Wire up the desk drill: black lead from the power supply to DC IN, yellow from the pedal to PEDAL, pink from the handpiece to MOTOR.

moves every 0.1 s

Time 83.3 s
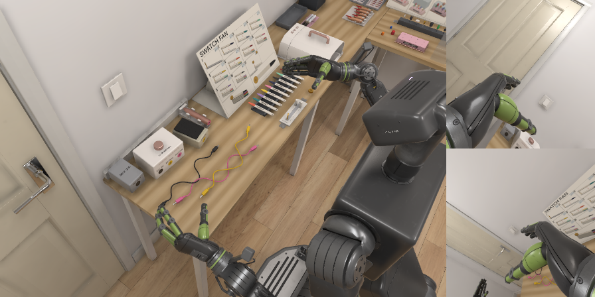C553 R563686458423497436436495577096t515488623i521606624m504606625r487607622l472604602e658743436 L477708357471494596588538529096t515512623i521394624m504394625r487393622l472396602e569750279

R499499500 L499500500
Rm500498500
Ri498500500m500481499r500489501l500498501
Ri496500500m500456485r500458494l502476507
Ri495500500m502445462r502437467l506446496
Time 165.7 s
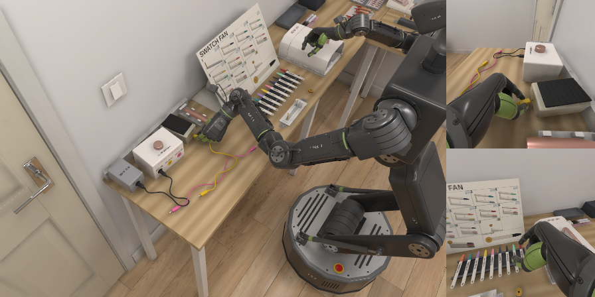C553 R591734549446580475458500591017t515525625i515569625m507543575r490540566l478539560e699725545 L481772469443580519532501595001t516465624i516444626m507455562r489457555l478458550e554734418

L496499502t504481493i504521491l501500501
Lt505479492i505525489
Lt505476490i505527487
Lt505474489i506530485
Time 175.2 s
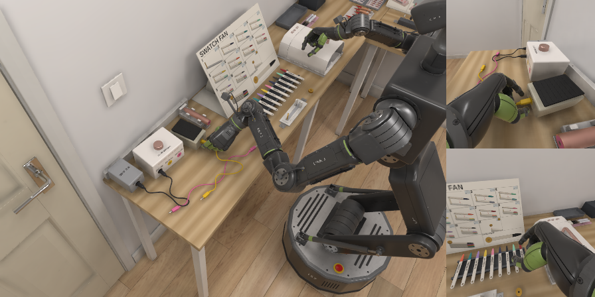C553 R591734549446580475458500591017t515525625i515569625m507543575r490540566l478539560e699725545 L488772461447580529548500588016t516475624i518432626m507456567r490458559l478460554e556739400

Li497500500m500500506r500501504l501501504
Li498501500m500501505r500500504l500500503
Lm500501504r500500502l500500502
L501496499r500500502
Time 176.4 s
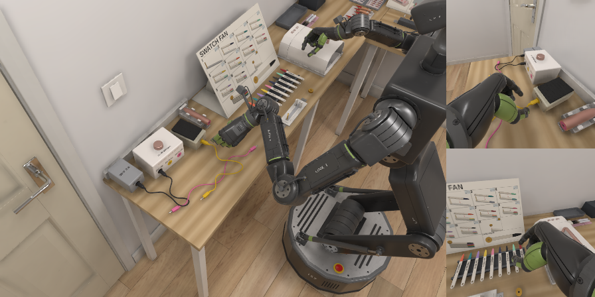C553 R591734549446580475458500591017t515525625i515569625m507543575r490540566l478539560e699725545 L500756458454580539565500576017t515476624i515431626m506456574r490460566l479461559e555737387

L515483500500519500500
L515484500500519500500
L515484500500519500500
L515485500500520500500e497485473
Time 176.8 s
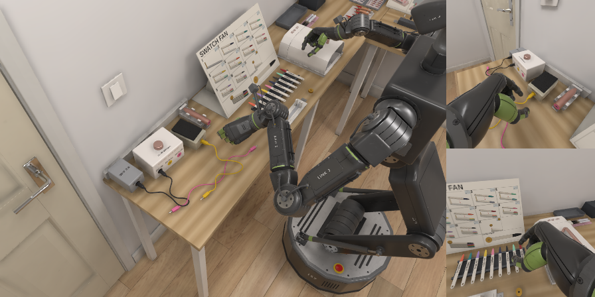C553 R591734549446580475458500591017t515525625i515569625m507543575r490540566l478539560e699725545 L507750458467580550584500555017t515476624i515431626m506456574r490460566l479461559e554734376

L515484501500520500500e496482474
L515484501500519500500e496482475
L515484501500519499500
L515484501500519499500
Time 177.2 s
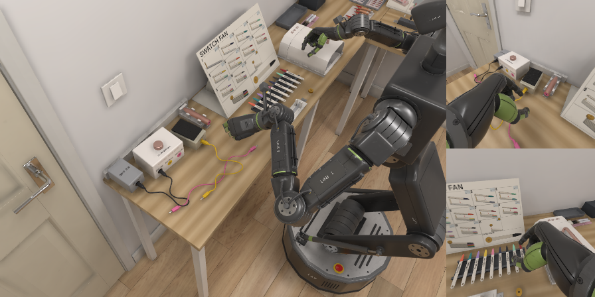C553 R591734549446580475458500591017t515525625i515569625m507543575r490540566l478539560e699725545 L513743459483580557596500529017t515476624i515431626m506456574r490460566l479461559e552726366

L515483500501520500500
L516484501501520500500
L515484501500519500500
L514485501500518500500
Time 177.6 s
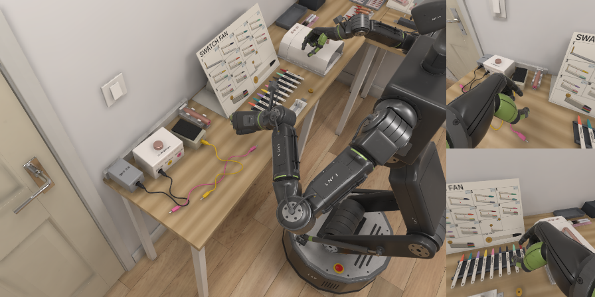C553 R591734549446580475458500591017t515525625i515569625m507543575r490540566l478539560e699725545 L520736460500580560600500500017t515476624i515431626m506456574r490460566l479461559e551717357

L512486501500516500500
L509490501500512500500
L505493500500507500500
L503497500
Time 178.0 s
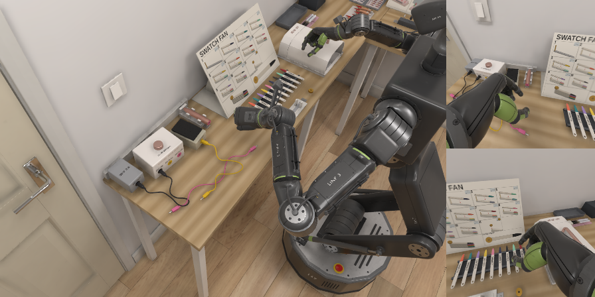C553 R591734549446580475458500591017t515525625i515569625m507543575r490540566l478539560e699725545 L524733460509580559599500485017t515476624i515431626m506456574r490460566l479461559e551711353

L501498500501501500500
hold
hold
L501500499
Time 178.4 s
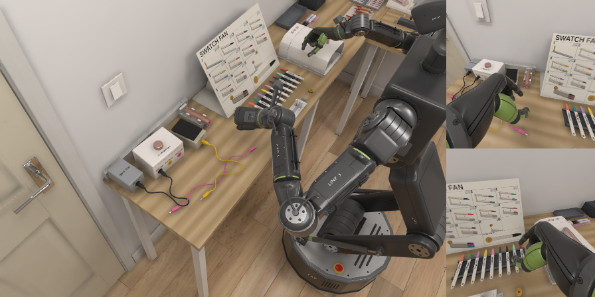C553 R591734549446580475458500591017t515525625i515569625m507543575r490540566l478539560e699725545 L524733460509580560599501485017t515476624i515431626m506456574r490460566l479461559e551711352

B500503500
B500508500
B500515500
B500521500
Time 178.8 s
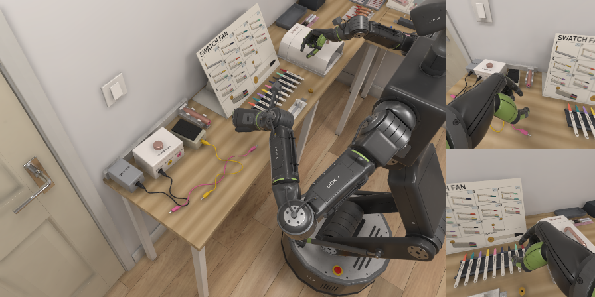C553 R589734546446580475458500591017t515525625i515569625m507543575r490540566l478539560e697725543 L522733457509580560599501485017t515476624i515431626m506456574r490460566l479461559e549711349

B500527500
B500532500
B500538500
B500543500
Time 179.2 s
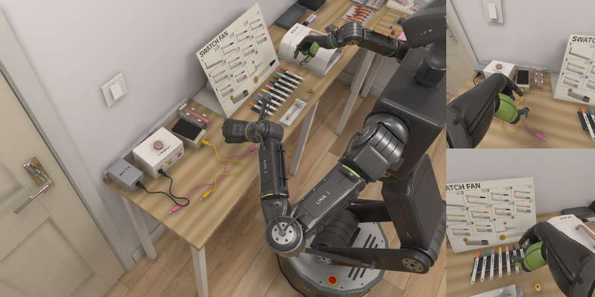C553 R580734534446580475458500591017t515525625i515569625m507543575r490540566l478539560e689725532 L513733445509580560599501485017t515476624i515431626m506456574r490460566l479461559e541711338

B500547500
B500551501
B500556501
B500559500
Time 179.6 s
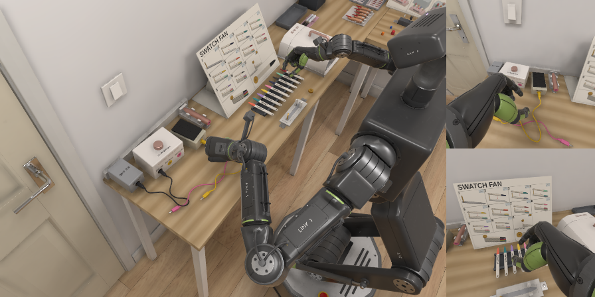C553 R566734516446580475457500590017t515525625i515569625m507543575r490540566l478539560e675725515 L499733427509580560599501485017t515476624i515431626m506456574r490460566l479461559e528711321

B500562500
B499564501
B499566501
B500568500
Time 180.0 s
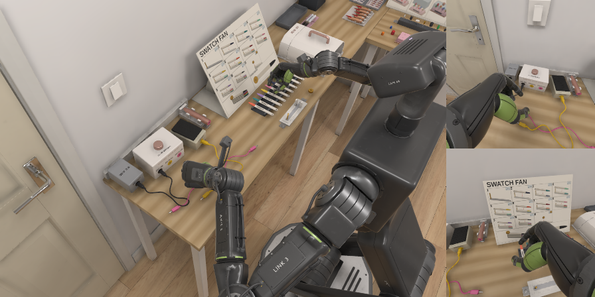C553 R549734493446580475457500590017t515525625i515569625m507543575r490540566l478539560e659725492 L482733404509580560599501485017t515476624i515431626m506456574r490460566l479461559e512711299

B500569500
B500570500
B500569500
B500568501
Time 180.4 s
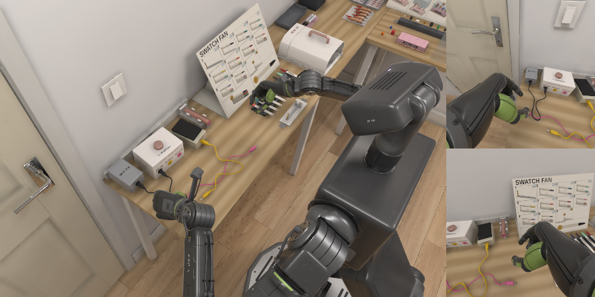C553 R531734468446580475457500590017t515525625i515569625m507543575r490540566l478539560e641725468 L464733379509580560599500485017t515476624i515431626m506456574r490460566l479461559e494711274

B500567501
B500566500
B500563500
B500560500
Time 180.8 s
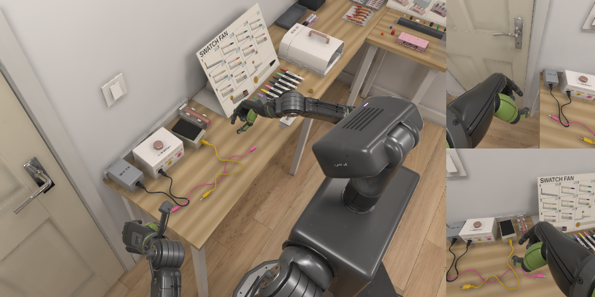C553 R514734446446580475457500590017t515525625i515569625m507543575r490540566l478539560e624725445 L447733356509579560599500485017t515476624i515431626m506456574r490460566l479461559e477711251

B500556500
B500553500
B500548501
B500544501
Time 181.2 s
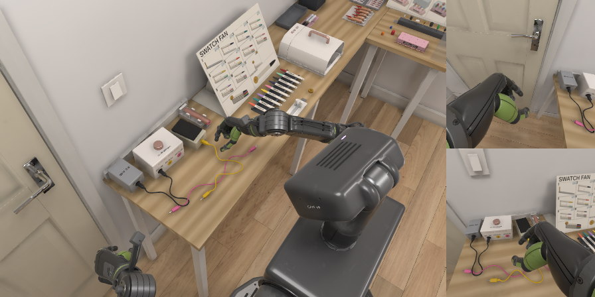C553 R500734428446580475457500590017t515525625i515569625m507543575r490540566l478539560e610725427 L434733338509580560599500485017t515476624i515431626m506456574r490460566l479461559e463711233

B500539500
B500534500
B499528500
B499523500
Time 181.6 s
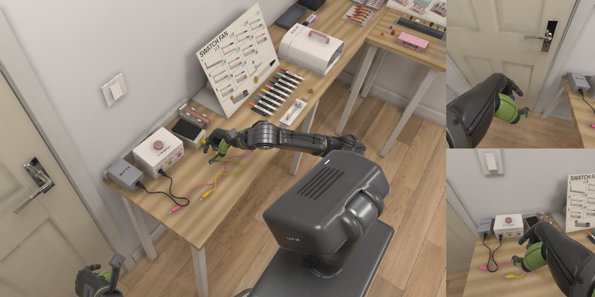C553 R492734416446580475457500590017t515525625i515569625m507543575r490540566l478539560e601725415 L425733327509579560599500485017t515476624i515431626m506456574r490460566l479461559e454711221

B500517500
L502498501 B500510500
B500504500
L502498502499500500500
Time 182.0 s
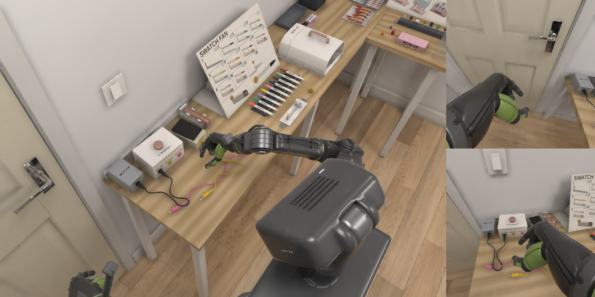C553 R490734413446580475457500590017t515525625i515569625m507543575r490540566l478539560e598725411 L423733324509579560599500485017t515476624i515431626m506456574r490460566l479461559e451711217

hold
hold
L500500498
hold
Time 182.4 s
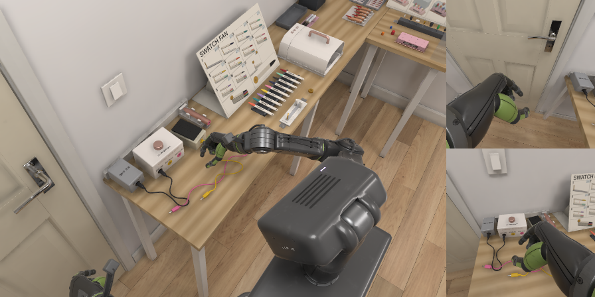C553 R490734414446580475457500590017t515525625i515569625m507543575r490540566l478539560e598725411 L423733325509580559599500485017t515476624i515431626m506456574r490460566l479461559e451711217

hold
hold
hold
R503505499500498500500
R505513499500495500500
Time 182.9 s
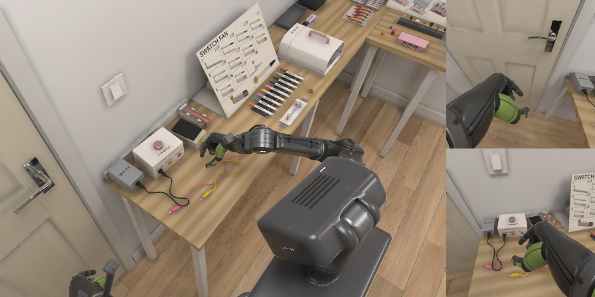C553 R490734414446580474457500590017t515525625i515569625m507543575r490540566l478539560e599725410 L423733324509580559599500485017t515476624i515431626m506456574r490460566l479461559e451711217

R509524499500491500500
R512534499500488500500
R515542499500485500500
R515544499500484500500
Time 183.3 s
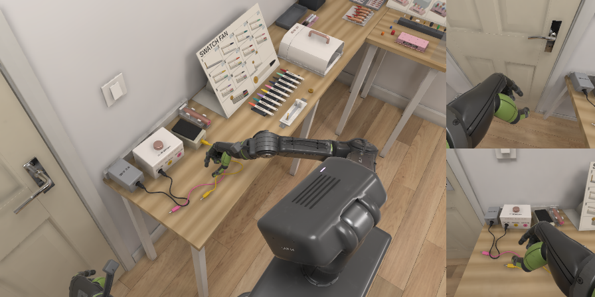C553 R495749413452580465441500581017t515525625i515569625m507543575r490540566l478539560e609721408 L423733324509580559599500485017t515476624i515431626m506456574r490460566l479461559e451711217

R513538499500486501500
R510529499500490501500
R507518499500494500500
R503508499500497500500
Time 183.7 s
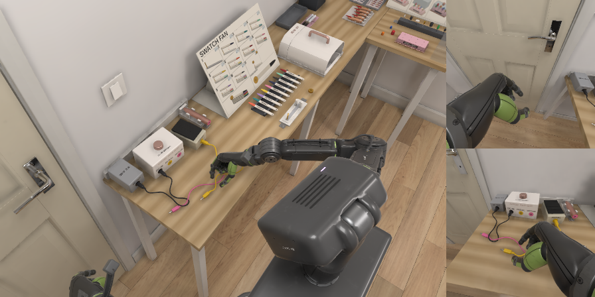C553 R499762412457580457429500570017t515525625i515569625m507543575r490540566l478539560e613717408 L424733325509580559599500485017t515476624i515431626m506456574r490460566l479461559e451711217

R501502499
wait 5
R500499499
hold
hold
hold
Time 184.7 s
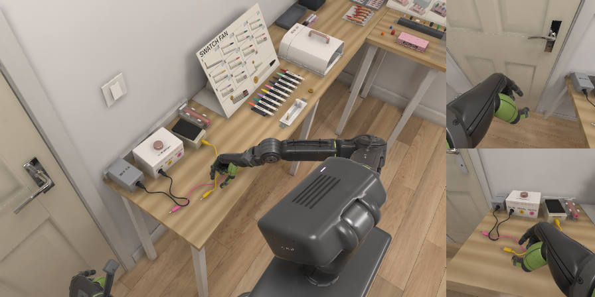C553 R499763412458580457428500570017t515525625i515569625m507543575r490540566l478539560e613717408 L424733324509580559599500485017t515476624i515431626m506456574r490460566l479461559e451711217

R497502498
R493506497
R488512494
R485517492
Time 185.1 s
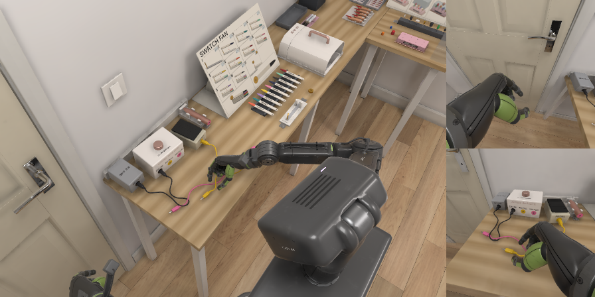C553 R496766410458580457428500570017t515525625i515569625m507543575r490540566l478539560e610722407 L424733324509580559599500485017t515476624i515431626m506456574r490460566l479461559e451711217

R485518492
R488518493
R492515495
R497512496
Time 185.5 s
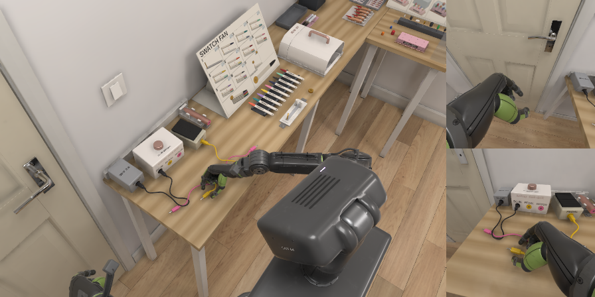C553 R491774408458580457428500570017t515525625i515569625m507543575r490540566l478539560e605730403 L423733324509580559599500485017t515476624i515431626m506456574r490460566l479461559e451711217

R499507498
R501503499
R501501500
hold
Rt498499500
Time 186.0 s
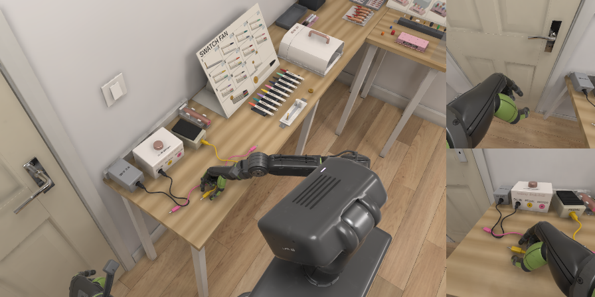C553 R490776407458580457428499570017t516525625i515569625m507543575r490540566l478539560e604731402 L424733324509580559599500485017t515476624i515431626m506456574r490460566l479461559e451711217

hold
Rt498505500i500496501
hold
Rt498506500i500495500
Rt499506499i501492499
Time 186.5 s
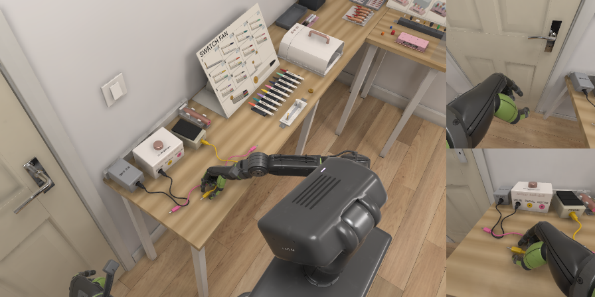C553 R490776407457580457428499570011t516529625i515565626m507543575r490540566l478539560e604731402 L424733324509580559599500485017t515476624i515431626m506456574r490460566l479461559e451711217

Rt499506499i501492499
hold
Rt498504500i500496500
Rt498503500i500496500
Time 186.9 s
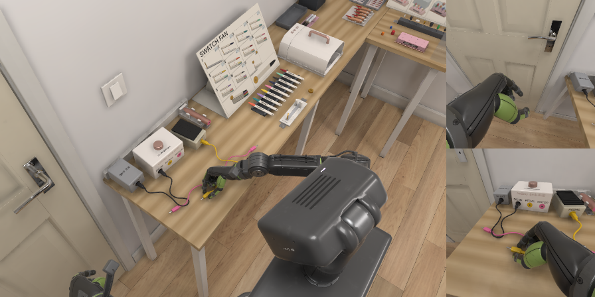C553 R490776407458580457428500570003t517533624i516559625m507543575r490540566l478539560e604731402 L424733324509580559599500485017t515476624i515431626m506456574r490460566l479461559e451711217

Rt498504500i500496500
Rt499503499m500500499
Rt499510497i501491497m500500497r500500498l501501498
Rt500516494i503485494r500500497
